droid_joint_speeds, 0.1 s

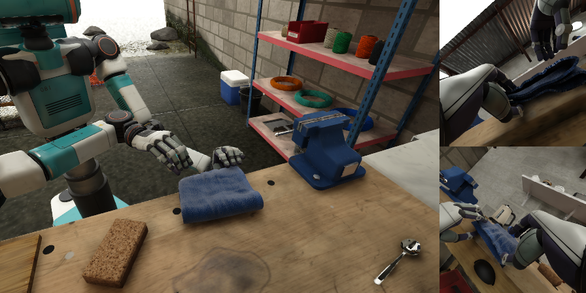R joints 82 26 -93 118 -15 -96 92, 600 4 190, 76 -4 -64, 64 -3 76, 47, tips 15 17 122, 21 78 123, 4 78 122, -12 79 119, -28 80 107. L joints 38 -2 4 58 146 -64 -129, 692 83 161, 74 -64 20, 15 -13 -98, 37, tips 15 -19 122, 21 -70 123, 4 -72 122, -12 -71 120, -28 -79 107. Torso joints 275. Camera 915 -317 566, -44 69 -58, 84 55 2

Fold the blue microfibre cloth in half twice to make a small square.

[0.00, -0.01, 0.00, 0.00, 0.00, 0.01, 0.00, 0.50, 0.000, 0.000, 0.000, 0.000, 0.000, 0.000, 0.000, 0.000, 0.000, 0.000, 0.000, 0.000, 0.000, 0.000, 0.000, 0.00, 0.01, -0.01, 0.03, -0.03, 0.03, 0.01, 0.67, 0.000, -0.015, 0.000, 0.000, 0.013, 0.000, 0.000, 0.013, 0.000, 0.000, 0.016, 0.000, 0.000, 0.011, 0.002, 0.000]
